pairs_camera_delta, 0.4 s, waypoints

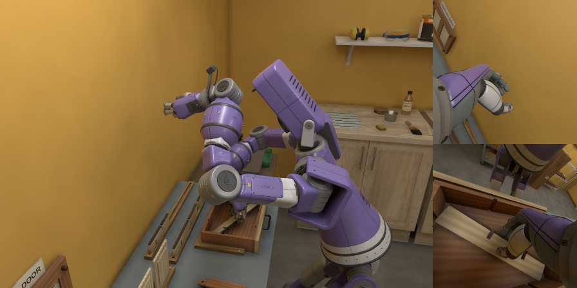R 84 318 1586, -15 83 54, 74 46 -50, 30, tips 15 25 124, 24 70 126, 7 70 126, -10 40 66. L -144 -140 1206, -48 -17 86, 77 -55 33, 28, tips 15 -25 125, 24 -68 125, 7 -68 125, -10 -40 66. Base. Camera 1005, -1 -91 -42

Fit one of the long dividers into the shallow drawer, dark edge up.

R: position x=-15 y=-26 z=+2 rotation rx=-4.9 ry=+2.2 rz=-4.8 grip=-6 index index_x=+0 index_y=-4 index_z=-1 middle middle_x=-1 middle_y=-6 middle_z=-2 ring ring_x=+0 ring_y=+0 ring_z=+0 | L: position x=+0 y=+0 z=+1 thumb thumb_x=+0 thumb_y=+0 thumb_z=+0 index index_x=+0 index_y=+0 index_z=+0 middle middle_x=+0 middle_y=+0 middle_z=+0 ring ring_x=+0 ring_y=+0 ring_z=-1
